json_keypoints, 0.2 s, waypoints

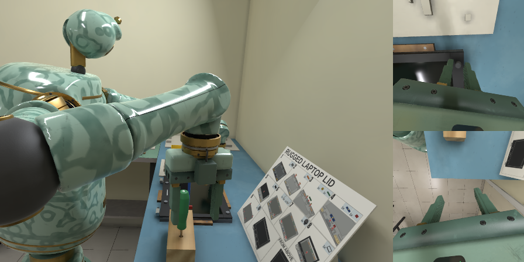R 360 -362 235, 1 0 -100, 99 13 1, 66. L 597 298 44, 0 1 -100, 93 -38 0, 23. Base. Camera 258 -793 488, 21 96 -21, 98 -20 7
{"right": {"points": [359.7, -361.8, 355.4, 317.9, -367.5, 235.2, 403.0, -356.6, 235.7]}, "left": {"points": [596.9, 297.6, 163.6, 616.8, 290.2, 43.5, 576.6, 306.4, 43.7]}, "base": [0.0, 0.0, 0.000]}

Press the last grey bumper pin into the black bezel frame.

{"right": {"points": [359.4, -362.0, 355.4, 317.6, -367.6, 235.1, 402.7, -356.6, 235.6]}, "left": {"points": [596.1, 297.0, 168.6, 615.9, 289.6, 48.5, 575.7, 305.9, 48.7]}, "base": [0.0, -0.1, 0.000]}
